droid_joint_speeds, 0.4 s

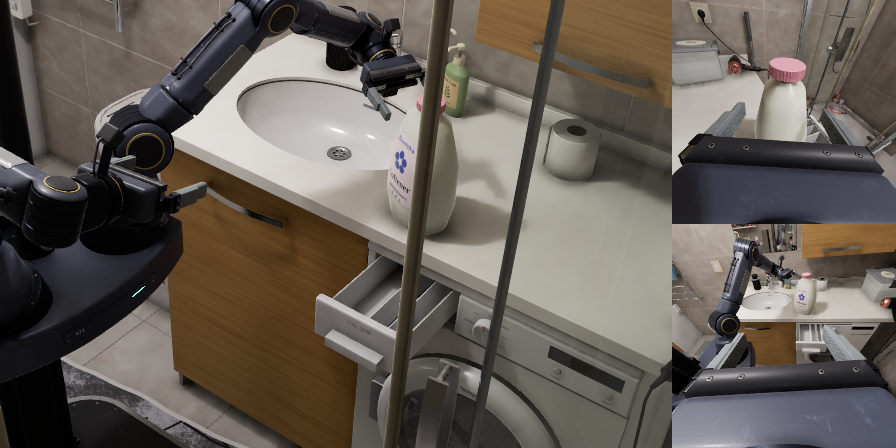R joints -13 9 -10 90 52 90 83, 392 -66 416, -13 94 -33, 99 14 -1, 110. L joints 54 32 -31 70 81 100 57, 392 612 225, 86 -44 -26, -46 -89 0, 110. Torso joints 541. Camera 1236 -885 1219, -45 66 -60, 81 59 5

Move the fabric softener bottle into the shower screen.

[0.00, 0.00, 0.00, 0.00, 0.00, 0.00, 0.00, 0.00, -0.18, 0.04, 0.06, 0.14, 0.04, -0.27, -0.08, 0.00, 0.000]
